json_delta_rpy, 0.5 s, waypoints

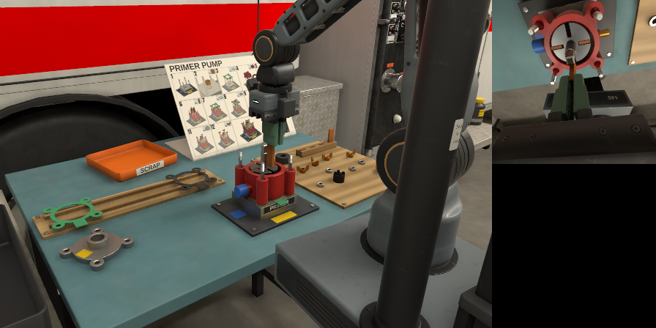R 371 78 174, 0 0 -100, 12 -99 0, 5. Base. Camera -316 539 466, 80 -46 -39, -49 -87 1

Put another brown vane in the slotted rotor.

{"arm": {"position": {"x": 0.5, "y": -0.3, "z": -16.4}, "grip": 0.00}}
